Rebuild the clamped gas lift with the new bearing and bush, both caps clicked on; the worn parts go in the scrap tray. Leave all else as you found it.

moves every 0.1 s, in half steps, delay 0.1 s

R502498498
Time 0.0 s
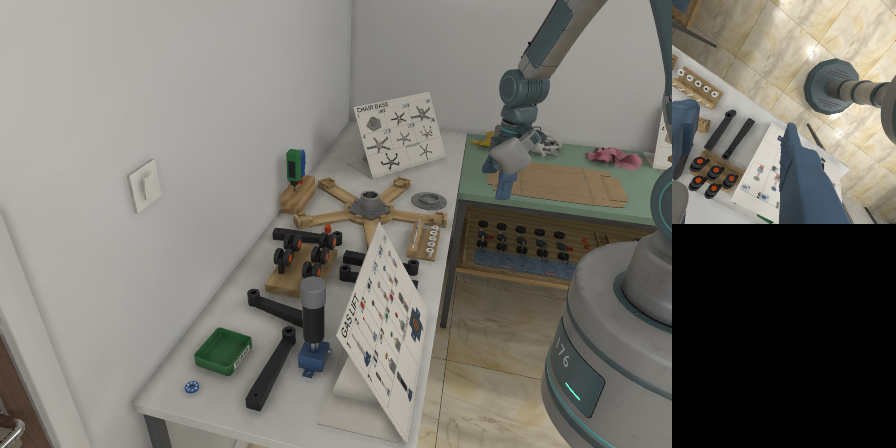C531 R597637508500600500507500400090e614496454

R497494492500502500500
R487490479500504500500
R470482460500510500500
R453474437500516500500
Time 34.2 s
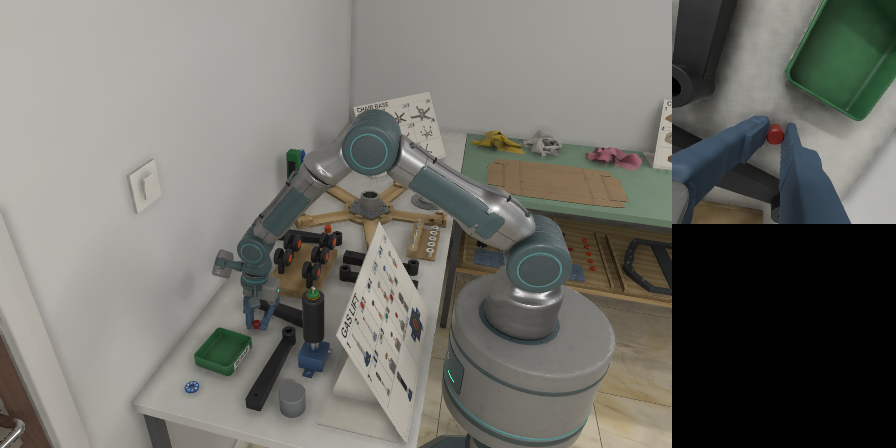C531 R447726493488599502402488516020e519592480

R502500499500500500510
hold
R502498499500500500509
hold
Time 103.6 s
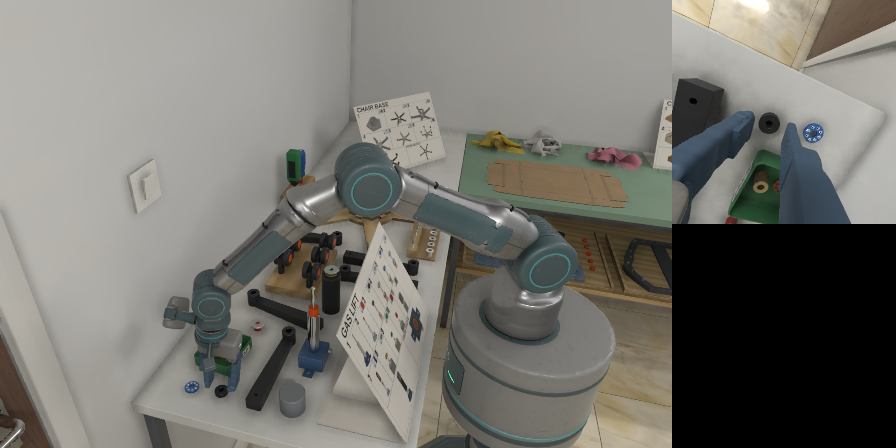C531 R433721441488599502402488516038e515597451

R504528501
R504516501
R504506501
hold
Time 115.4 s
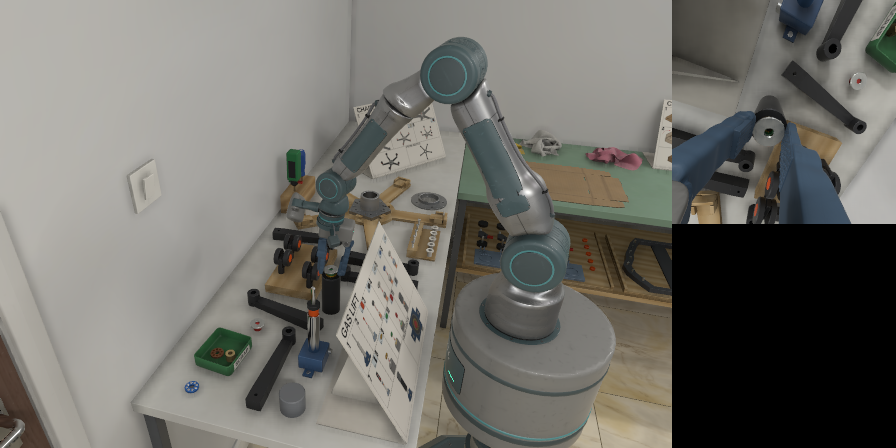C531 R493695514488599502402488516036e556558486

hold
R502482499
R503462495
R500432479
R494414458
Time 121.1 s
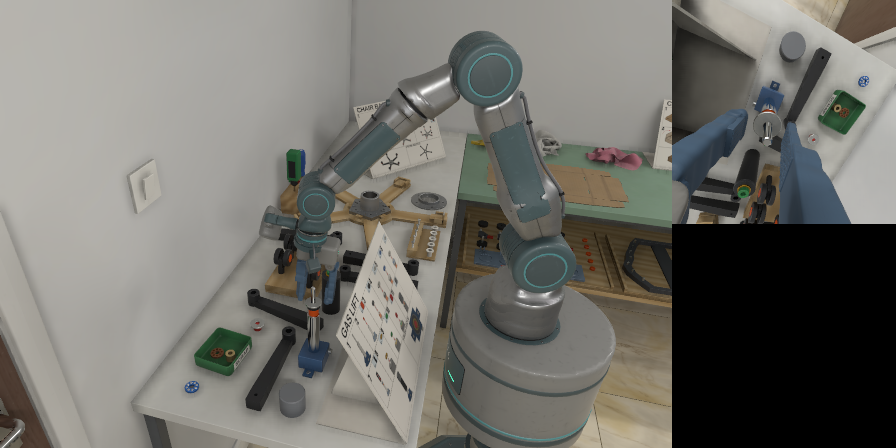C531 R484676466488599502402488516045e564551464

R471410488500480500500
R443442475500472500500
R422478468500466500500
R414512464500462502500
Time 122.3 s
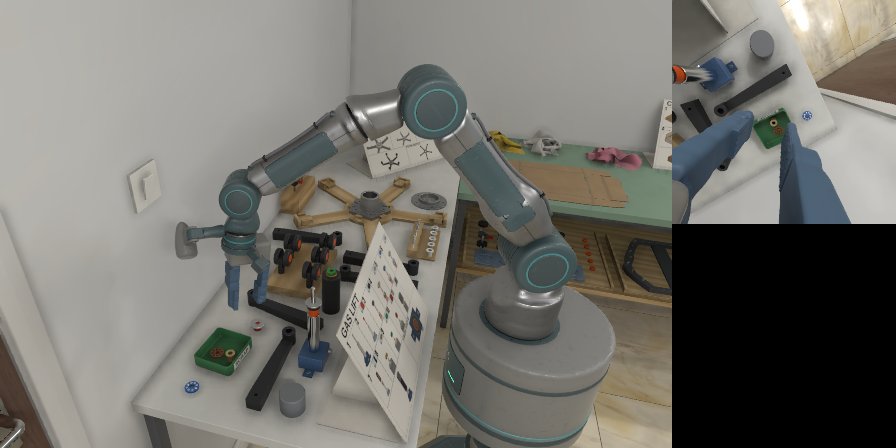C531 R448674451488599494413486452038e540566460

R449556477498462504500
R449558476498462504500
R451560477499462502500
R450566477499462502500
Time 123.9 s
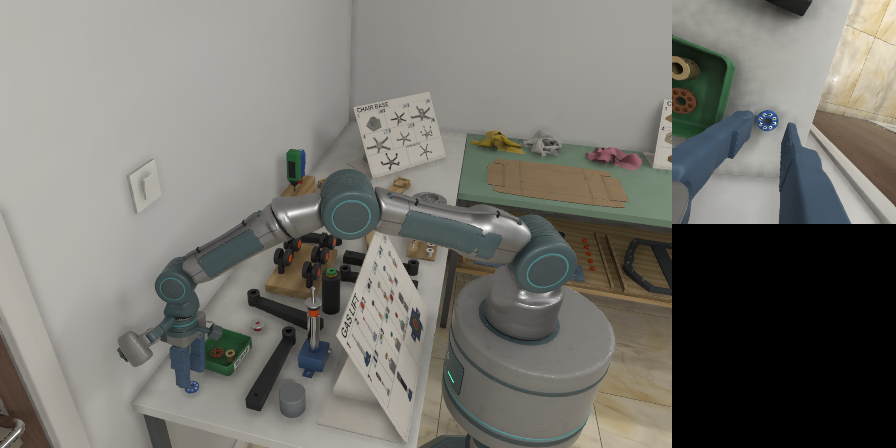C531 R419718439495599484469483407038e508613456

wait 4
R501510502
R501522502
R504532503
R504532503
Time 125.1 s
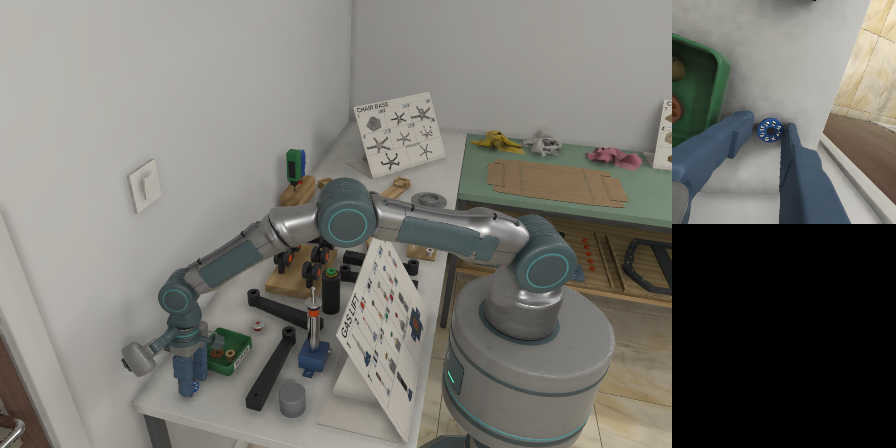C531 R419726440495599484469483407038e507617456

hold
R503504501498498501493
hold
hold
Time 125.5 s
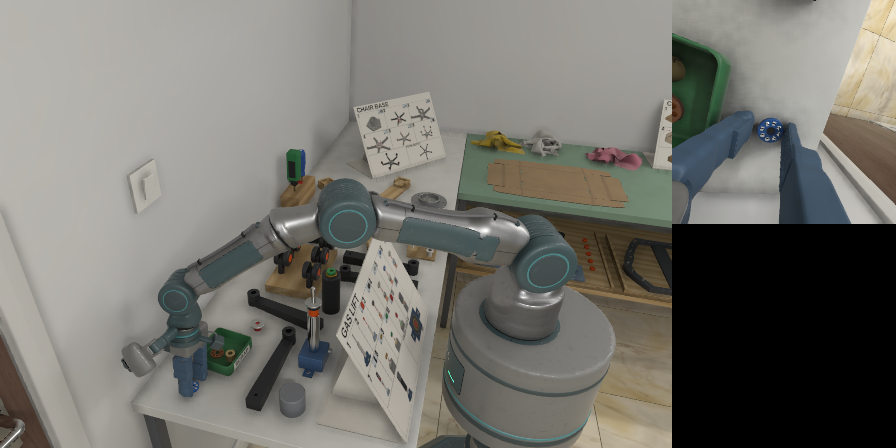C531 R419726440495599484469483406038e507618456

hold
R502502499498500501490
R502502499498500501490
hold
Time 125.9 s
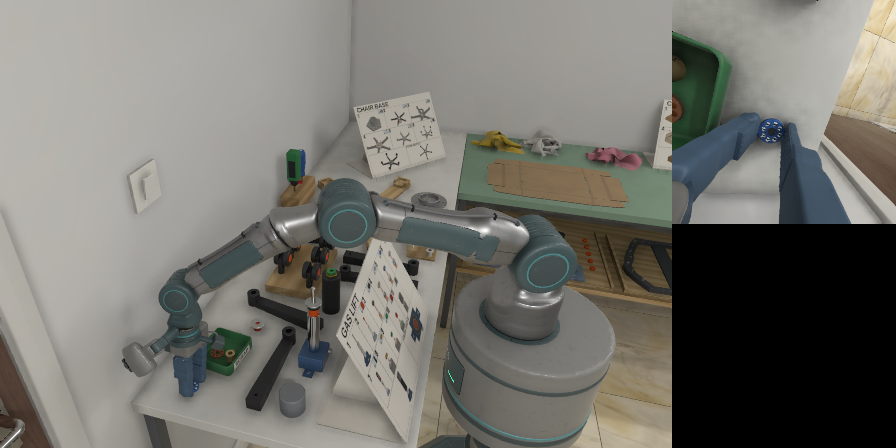C531 R419726440494599484469483406030e507618456

R503500498500500500504
hold
hold
hold
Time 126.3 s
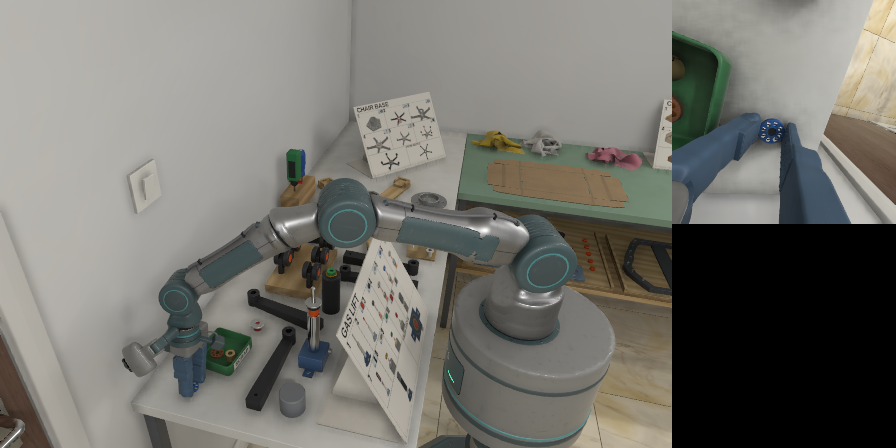C531 R419726440494599484469483406030e507618456

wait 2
R503486501
R504468500500502500500
R512436505500512500500
R524412510500522500500
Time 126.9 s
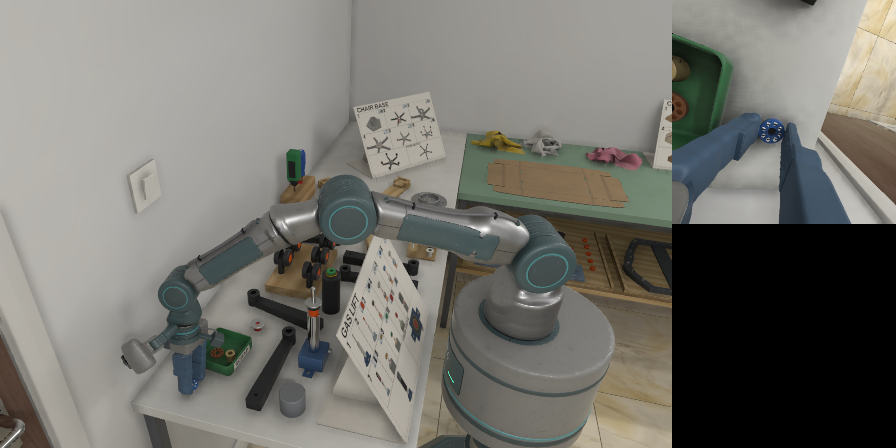C531 R419723440494599484468483407030e507616456

R538400517500530500500
R549404520500534500500
R553414520500536500500
R554424519500536497500
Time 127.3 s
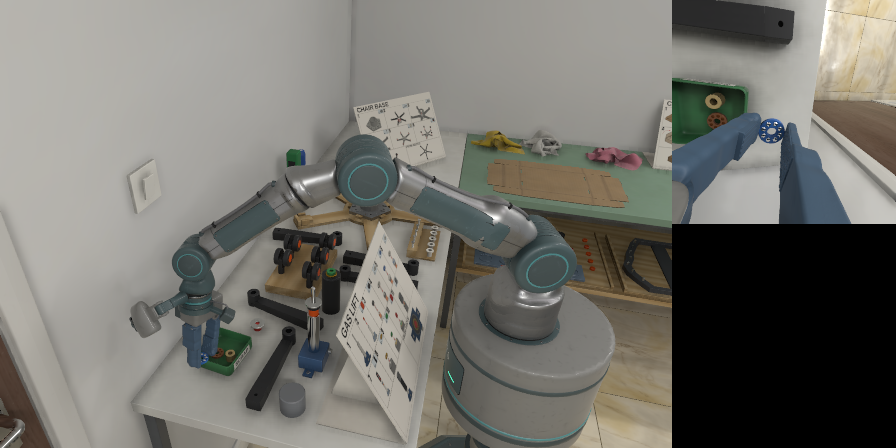C531 R427704443490598485448482416030e515596458

R554432520500538497500
R552436522500538497500
R553438523501536498500
R554442523501536498500
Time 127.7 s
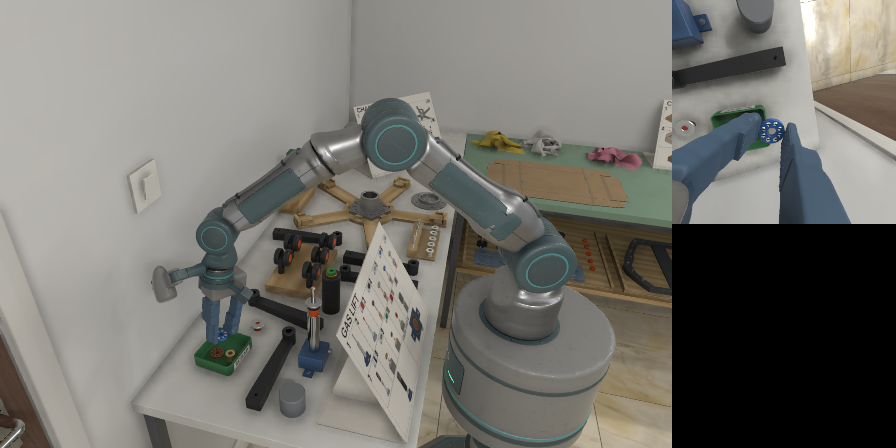C531 R438690447487598488428482433030e527579459

R554444522500538500500
R556446523500538500500
R556448522501536498500
R558450522501536498500
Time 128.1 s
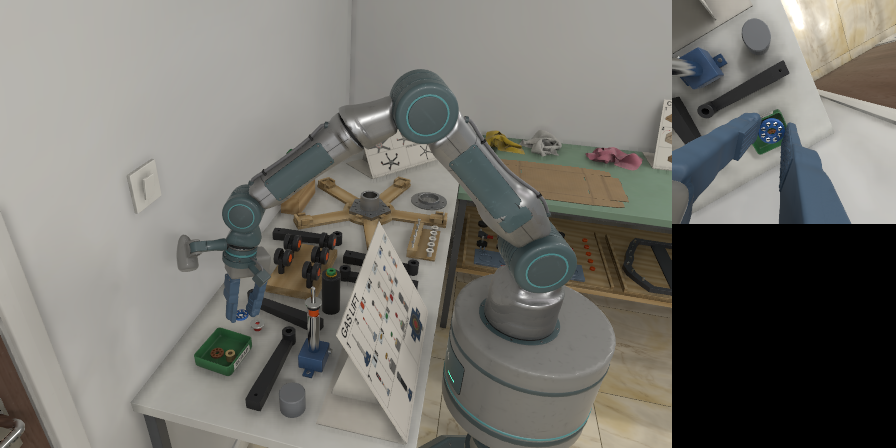C531 R449679452484598491413481455030e539567460

R560450523500536498500
R563450524500538498500
R567450528502538498500
R571452529502536498500
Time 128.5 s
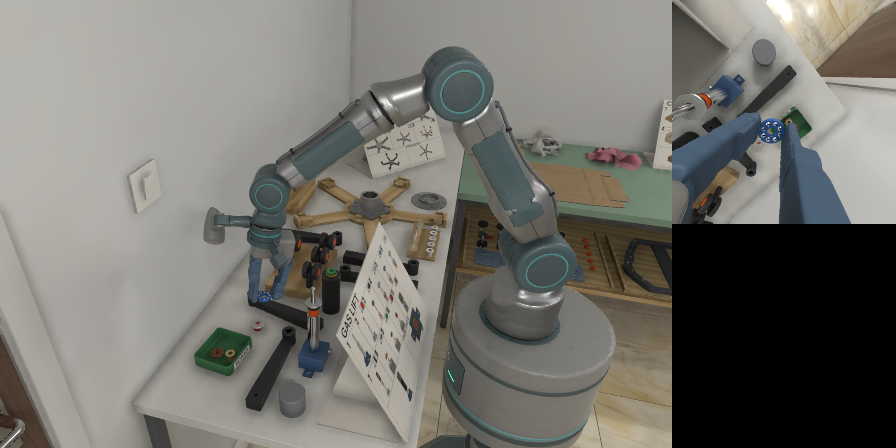C531 R461670457483598496404482480030e552558462

R579456532500536500500
R583462533500534498500
R582482532502530498500
R570504528502524498500
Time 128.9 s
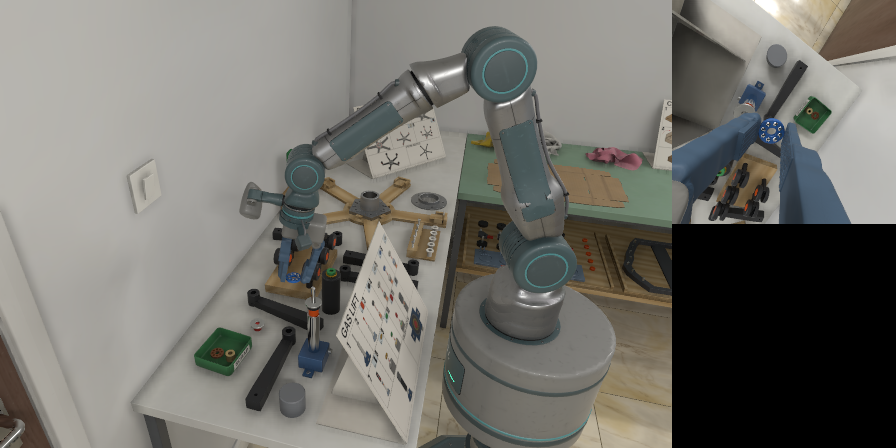C531 R477662463482598500402482504030e568550463

R547528518502518499500
R524536509499512498500
R509532501
R504520500
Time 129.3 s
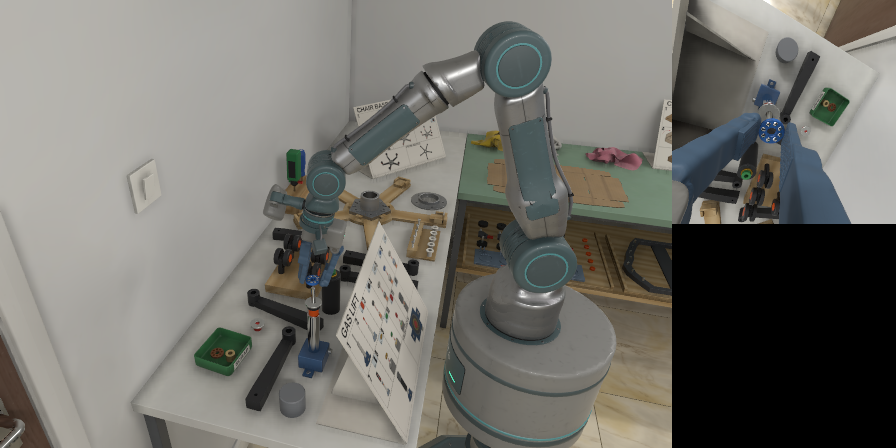C531 R485667467483599502403483516030e573548463

R504508500
R504500501501500502500
R502498499
hold
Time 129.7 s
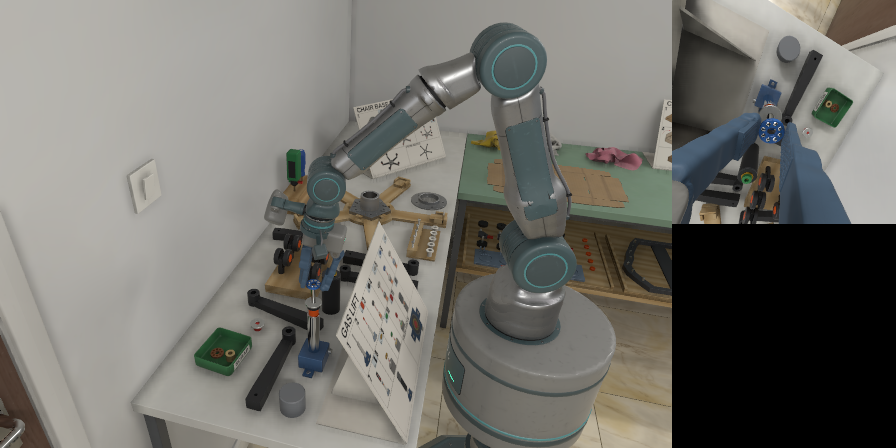C531 R485669467483598503403482516030e572548464

hold
hold
R502500499
R500504500
R500508500
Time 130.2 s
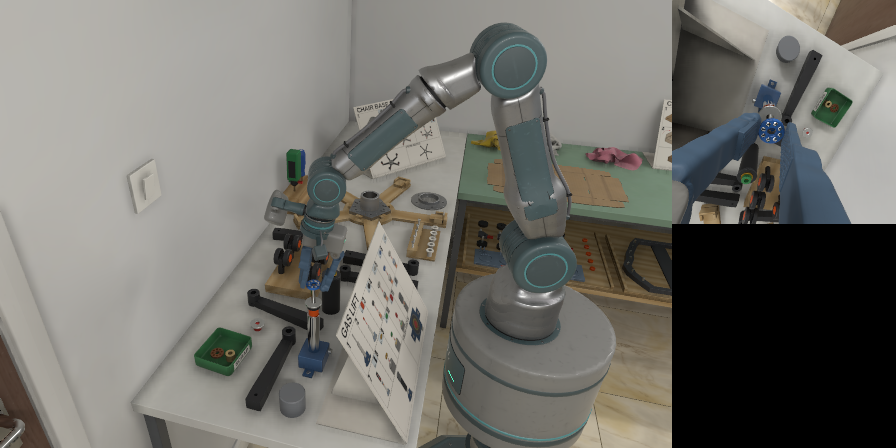C531 R485670466483598503403482516030e572548463

R500508500
R502506499
hold
hold
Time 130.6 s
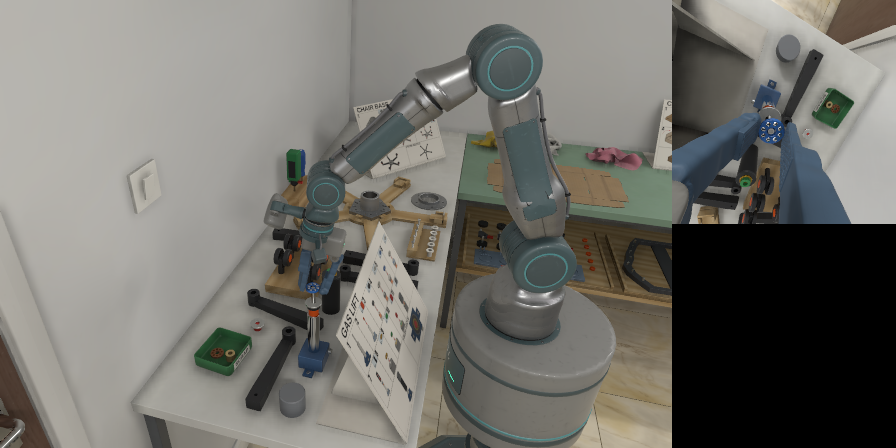C531 R485672466483598503403482516030e570549463

hold
R503508501
R503522501
R503532501
R502534499
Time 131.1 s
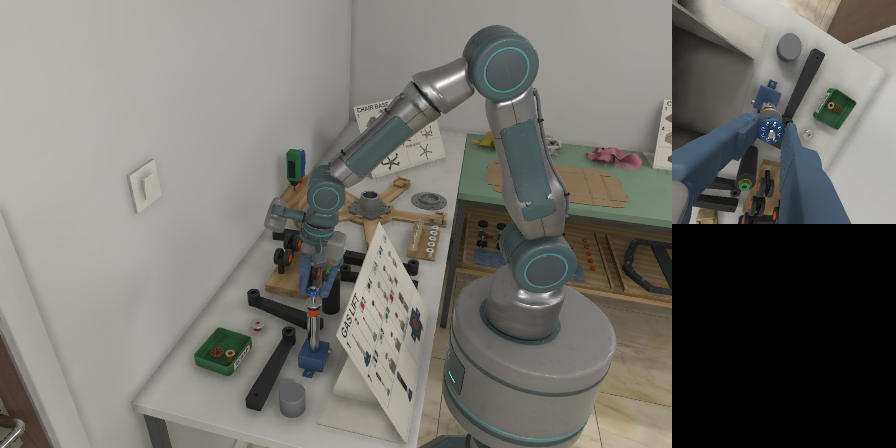C531 R485675466483598503403482516030e569549464

R502526499
R502516499
hold
R504500500500500500510
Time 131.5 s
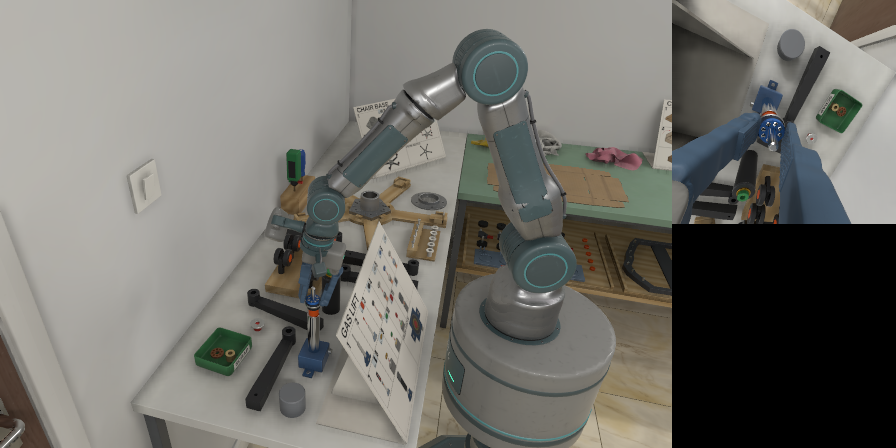C531 R485680466483598503403482516030e565551464

R503498501500500500506
hold
hold
R502498499
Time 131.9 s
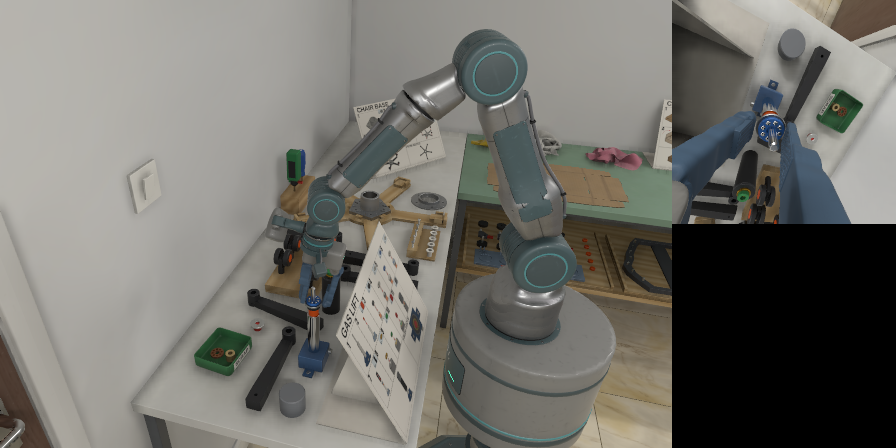C531 R485680467483598503403482516036e565551464

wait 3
R500486500
R498468501
R500440500
R499422503
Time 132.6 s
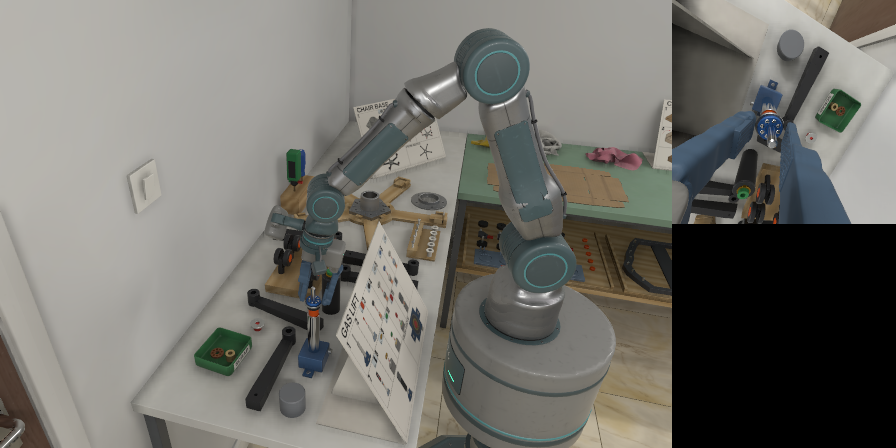C531 R484678467483598503403482516036e566550464

R490418508
R475430518499500498511
R451464534
R433498549
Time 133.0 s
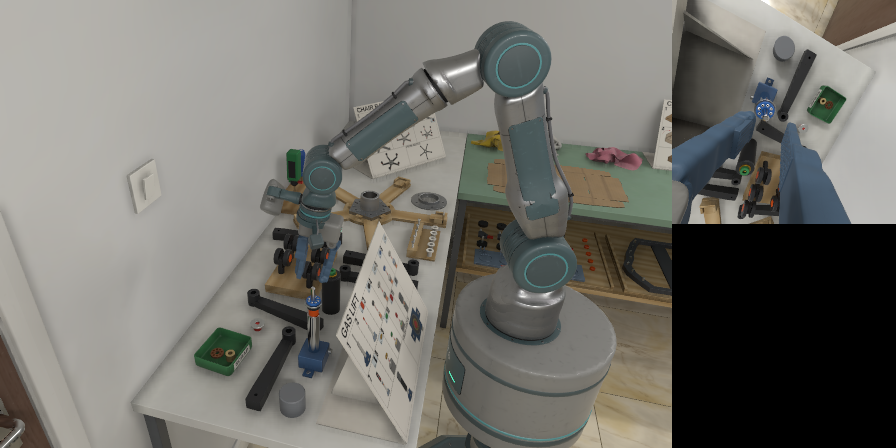C531 R482663468483598503403482516036e573548464

R426532555501500497500
R428550554
R432564549499500498500
R437572545
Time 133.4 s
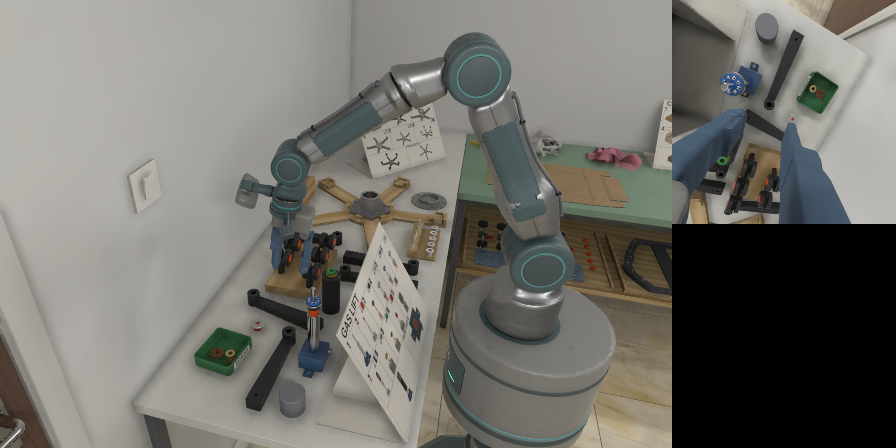C531 R467667478485599502402485516047e558554468

R442580542500500500500
R447584538
R454588534502500499500
R459592530
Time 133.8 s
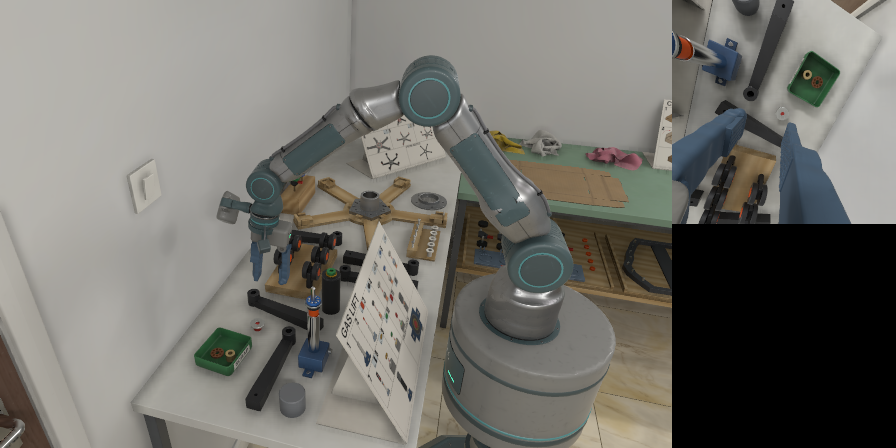C531 R455683487487599502402487516047e541566474

R466598525500500500500
R473598521500500500500
R481588514
R489574505
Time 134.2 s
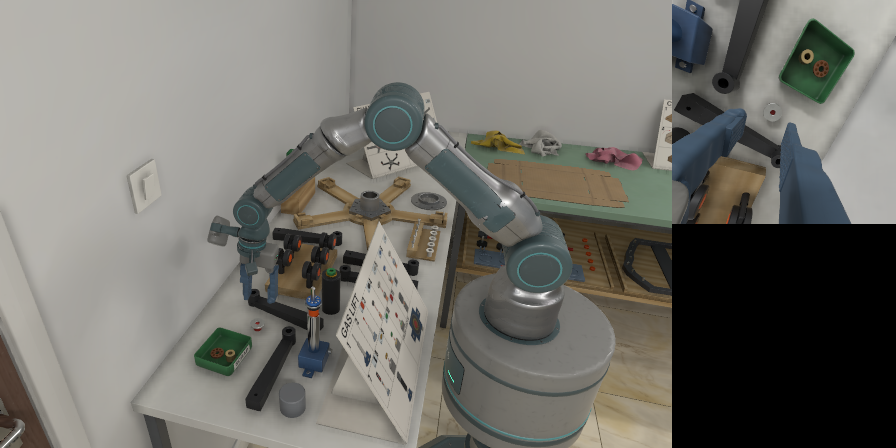C531 R447703493488599502402488516047e528579478

R496552501
R500532500
R502512499
hold
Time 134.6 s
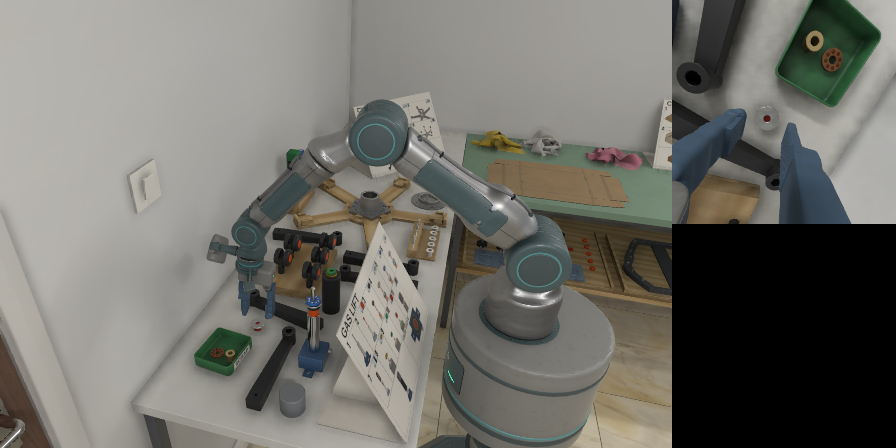C531 R445715494488599502402488516047e523587479

hold
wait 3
R501496496
hold
hold
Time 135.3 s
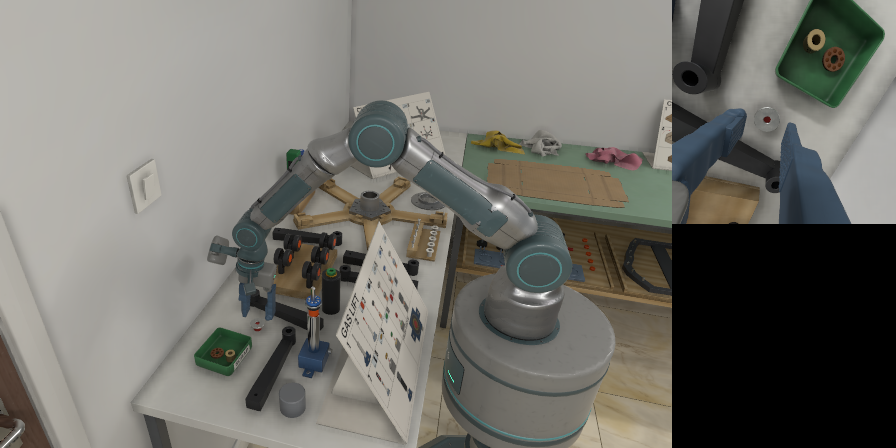C531 R445715494488599502402488516047e522587479

hold
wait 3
R504510499
R504522499
R504532499
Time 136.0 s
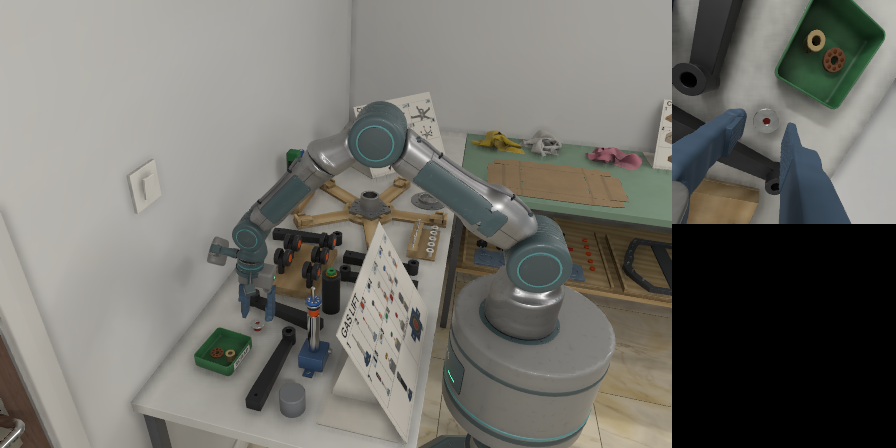C531 R445717494488599502402488516047e522587479

R504532499
R506526498
R506516498
hold
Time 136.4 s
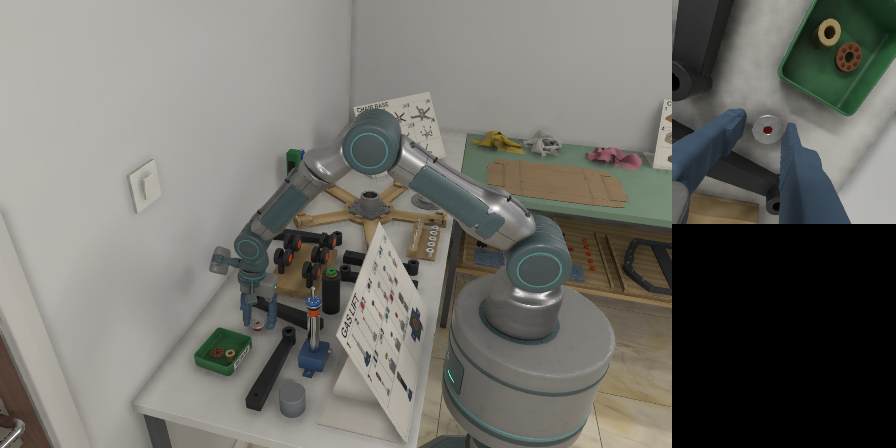C531 R446723494488599502402488516047e520591480

hold
hold
R502498499500500500485
hold
hold
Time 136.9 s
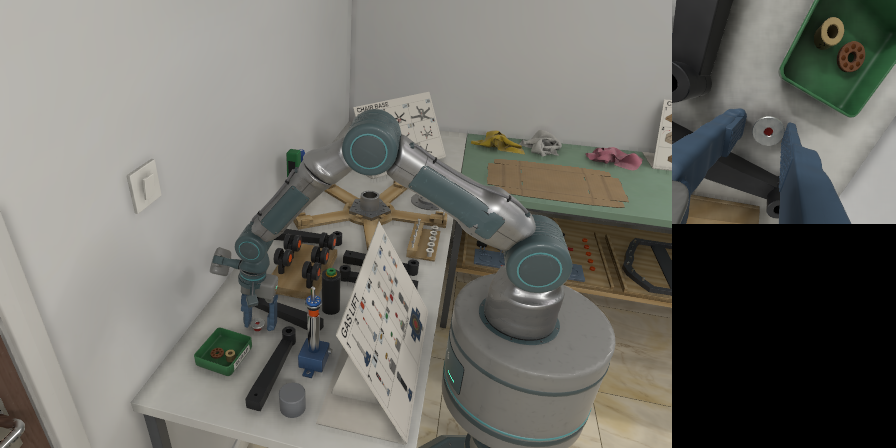C531 R446724494488599502402488516044e519592480

hold
hold
R501496498500500500494
hold
hold
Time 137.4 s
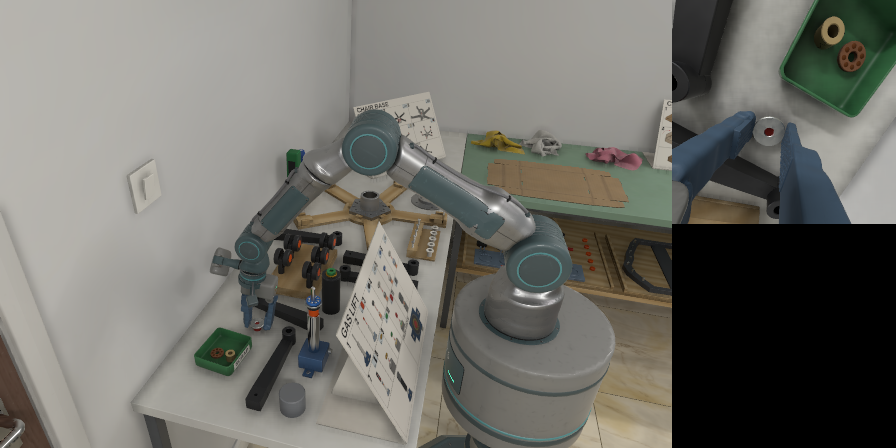C531 R446724494488599502402488516036e519592480

hold
R502484499
R502466499
R507436496
R514414491
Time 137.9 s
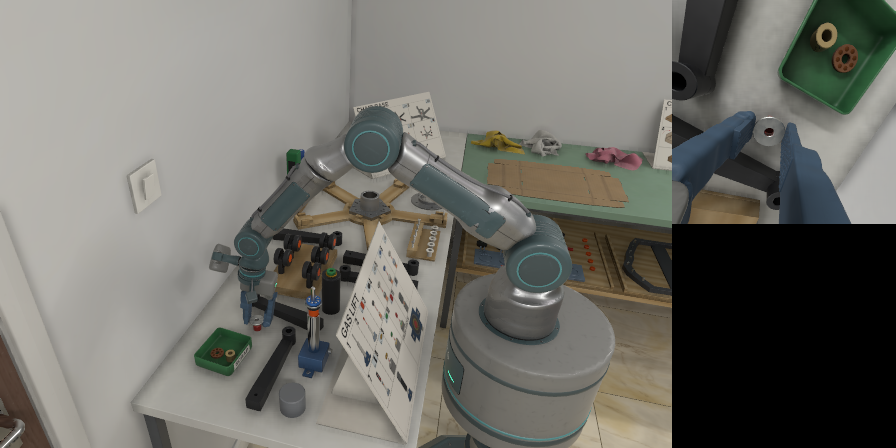C531 R446720494488599502402488516036e521590480

R524398482
R532398475
R539400471
R545404469
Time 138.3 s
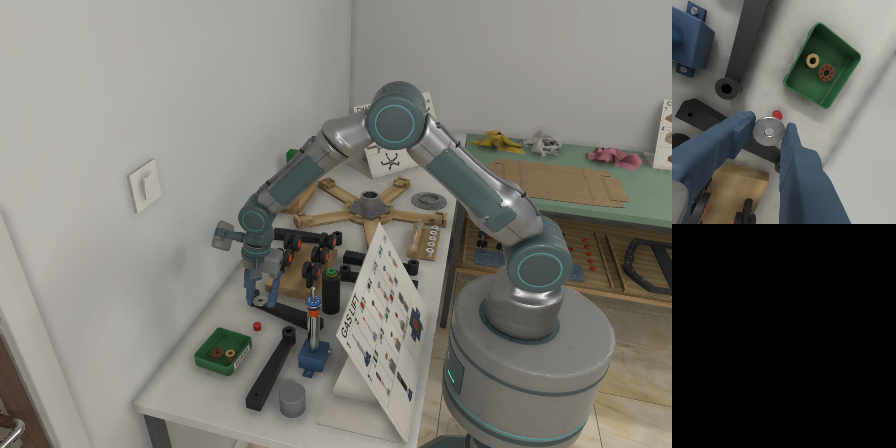C531 R451700490487599502402487516036e530577477

R548404466
R551408461
R554412458
R558414459
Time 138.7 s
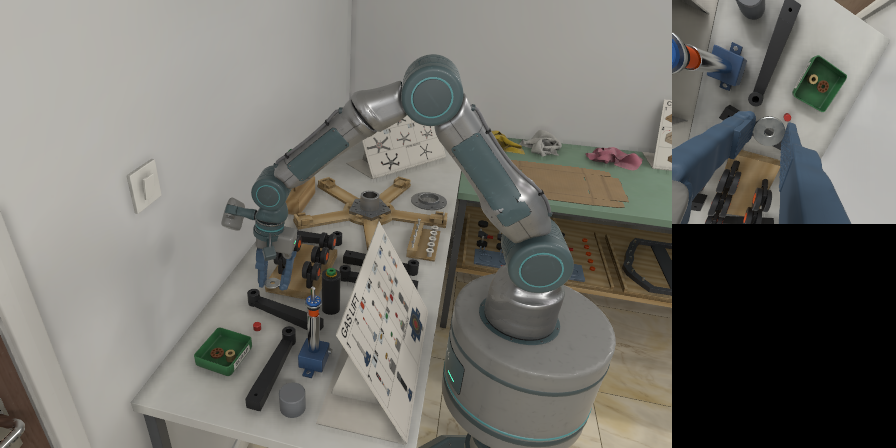C531 R461681483487599502402487516036e544563472

R563418455
R565424454
R565438454
R563454455
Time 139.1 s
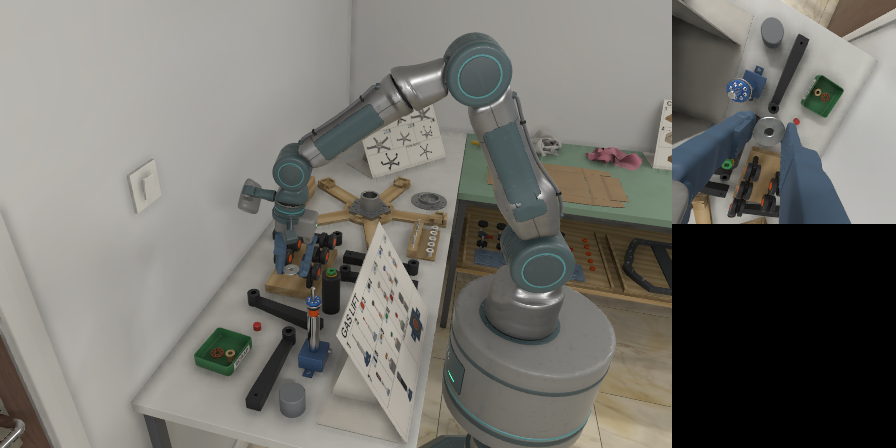C531 R473665474487599502402487516036e561553467

R554486460
R545514469
R526536481
R514540491
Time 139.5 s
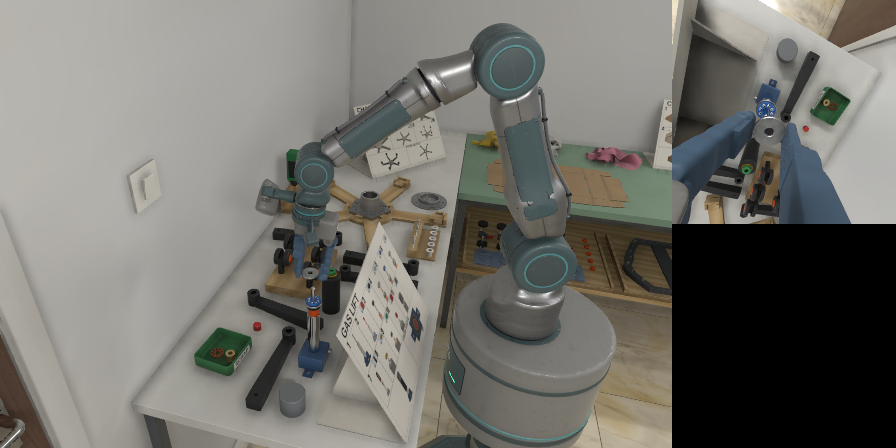C531 R483664467488599502402488516036e571549464

R506532498
R502518499
R502506499
hold
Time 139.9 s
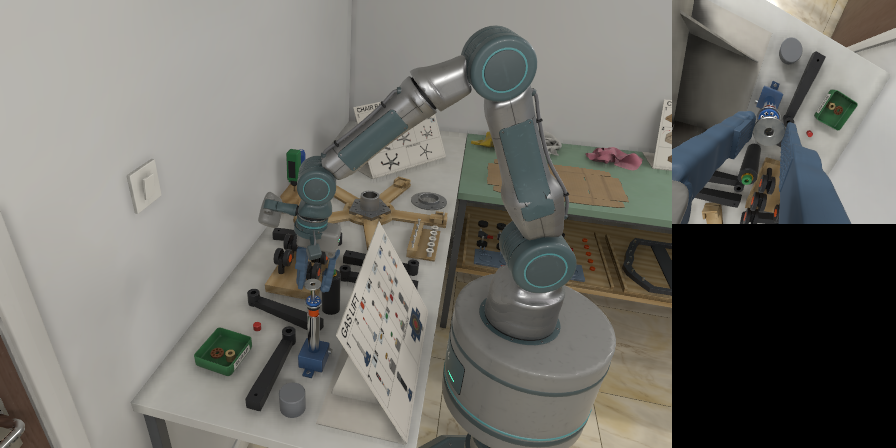C531 R484670466488599502402488516036e568550464

hold
R502498501
R502500501
R503502503
R502504501
R502506501
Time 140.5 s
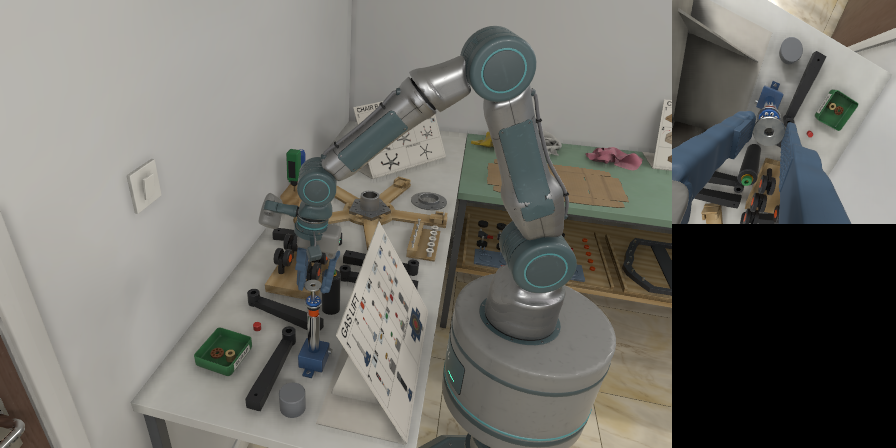C531 R484671466488599502402488516036e568550464

R502508499
R502508499
hold
hold
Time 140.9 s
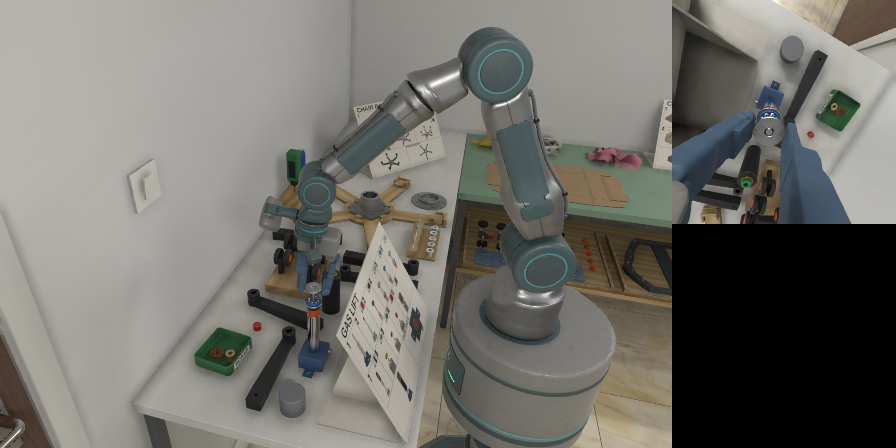C531 R484673466488599502402488516036e567550464

hold
R502506501
R502516501
R502524499
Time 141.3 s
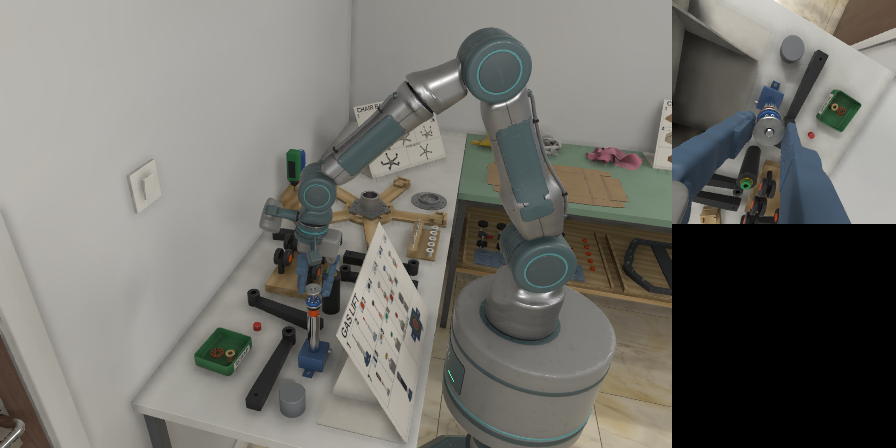C531 R484674466488599502402488516036e566550464

R502526499
R502520499
R502512499
hold
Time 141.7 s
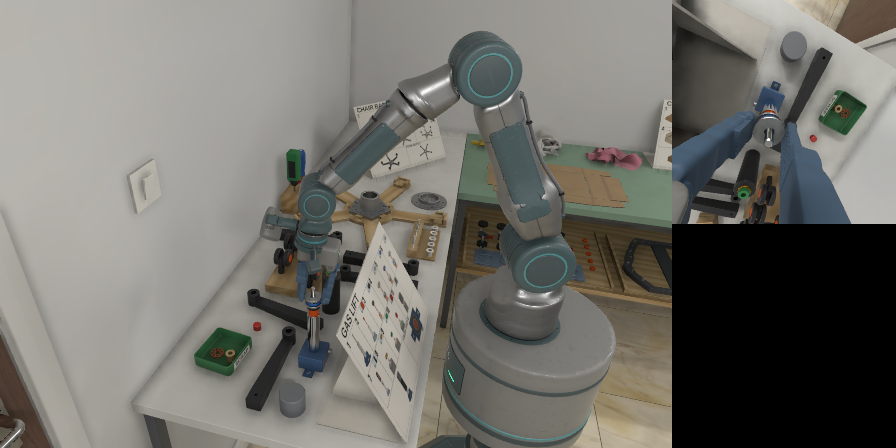C531 R484679466488599502402488516036e563552464

R502500501500502500510
R502498501500502500509
R502498499500500500500
hold
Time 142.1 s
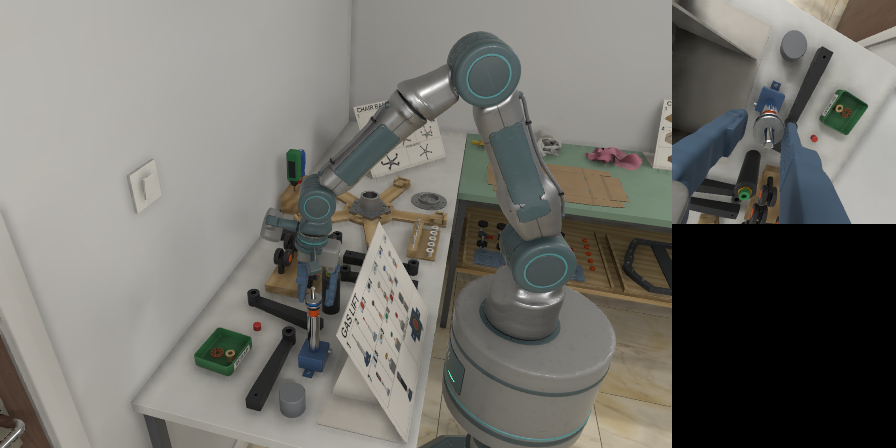C531 R484680467488599502402488517046e562552464

hold
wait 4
R501484502
R498470501
R500448500
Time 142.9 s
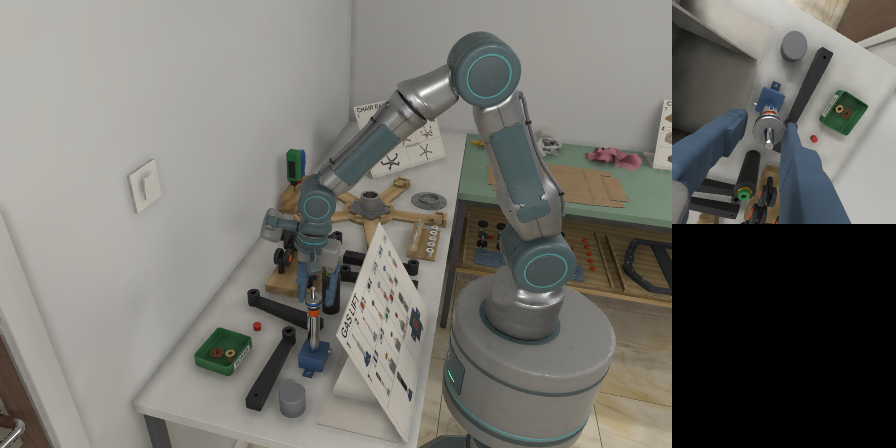C531 R484679466488599502402488516045e563552464

R501434504
R505434522
R509450543499500498521
R511474570499500496500
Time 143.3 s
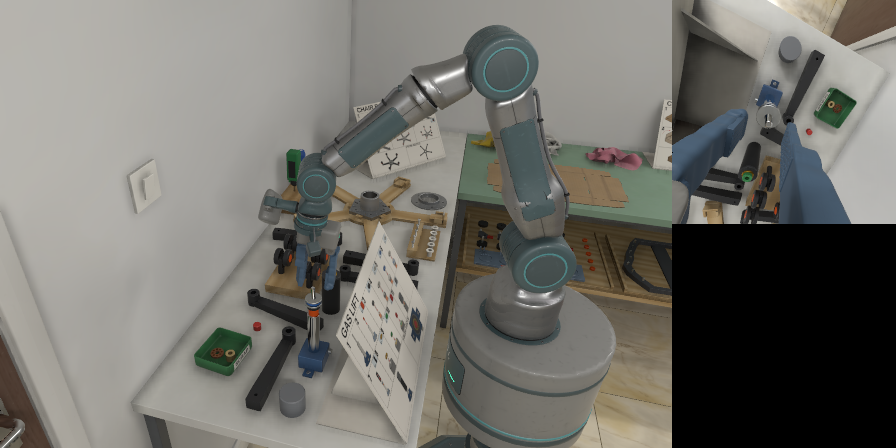C531 R484667468488599502402488516045e570549464

R515494592500500494500
R520514603500500492500
R520524602500500492500
R519534598500500492500
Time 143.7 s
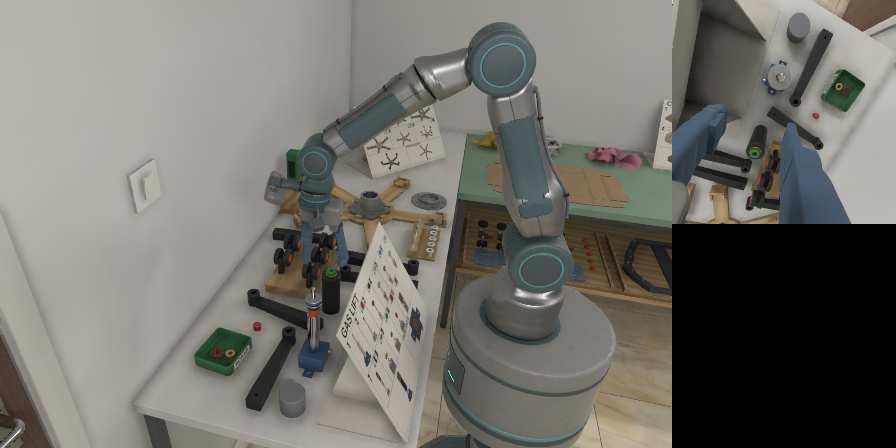C531 R487665485492600501402492516066e570549470

R519542594501500494500
R518552588501500494500
R514558579501500494500
R511560559
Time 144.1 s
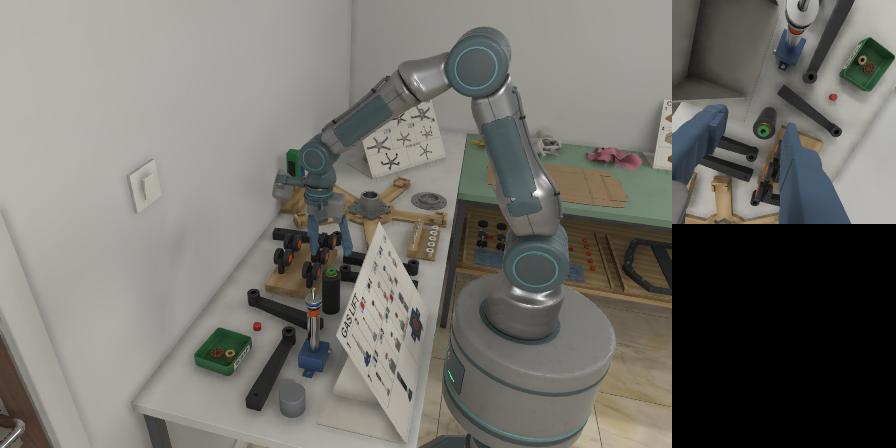C531 R490674505497600499401497516066e563553478

R509558539502500498500
R507544519502500498500
R503528508
R502510502
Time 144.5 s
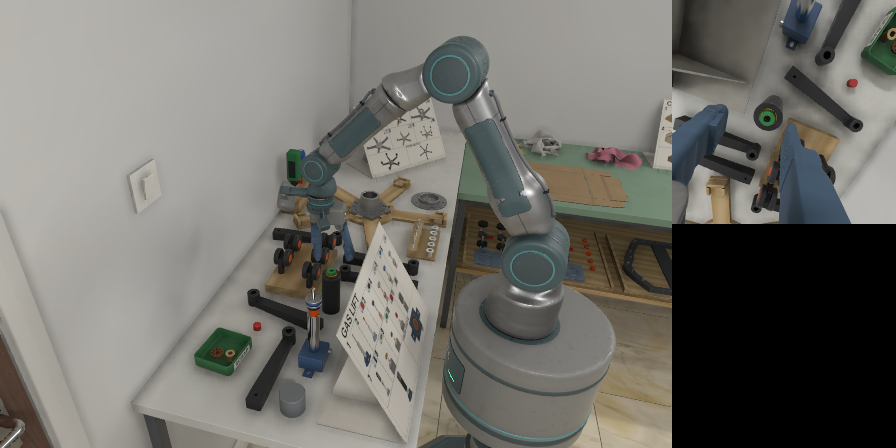C531 R491686514500600499401500516066e556558485

hold
R502498498
hold
R502498498
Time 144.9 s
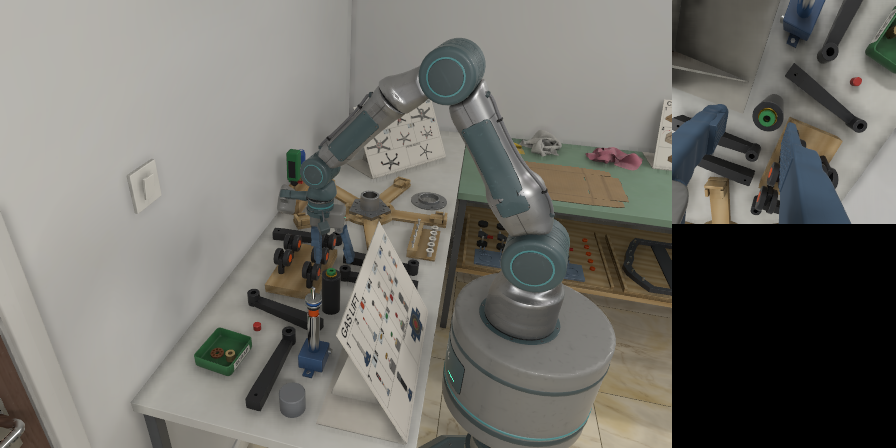C531 R491688515500600500401500516066e555559486

hold
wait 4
R502508498
R502522498
R502544498
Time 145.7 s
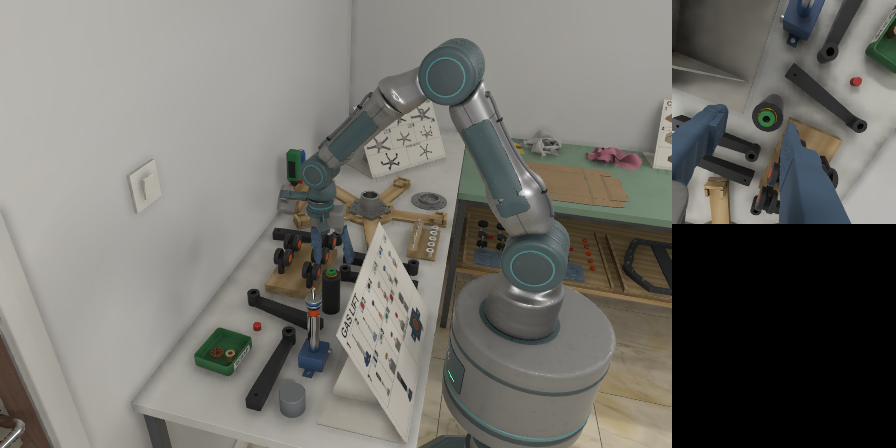C531 R491688515500600500401500516066e555559486

R502560498
R504564497
R504558497
R504546497
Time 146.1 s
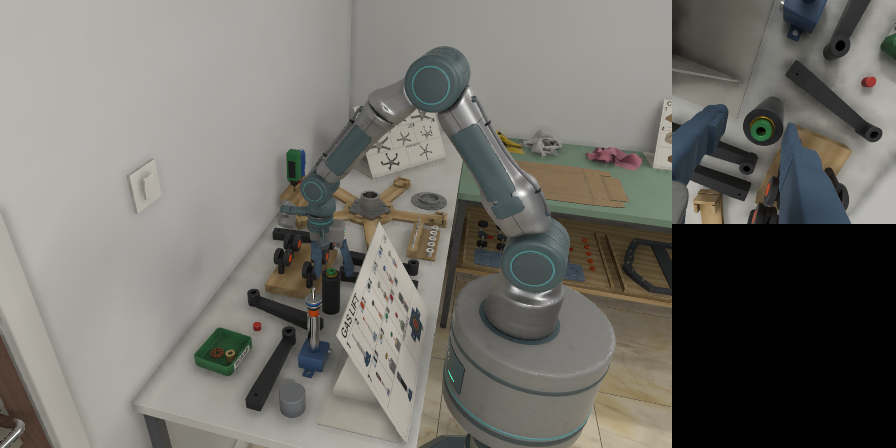C531 R491700515500600499401500516066e549564489

R504534497
R504522497
R504512497
R504506497
